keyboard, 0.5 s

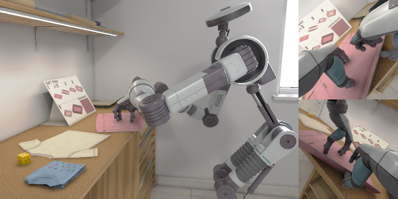R -100 397 1708, -36 93 -9, -90 -37 -22, 23, tips 24 28 133, 25 89 135, 8 55 93. L -150 405 1608, -1 100 0, 88 0 -48, 71, tips 21 -12 153, 31 -102 154, 5 -103 154. Base. Camera 428, 0 17 98, 100 0 0

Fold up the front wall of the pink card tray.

R> d13 r9 w1 x4 thumb -1 0 1 L> z3 index -1 0 0
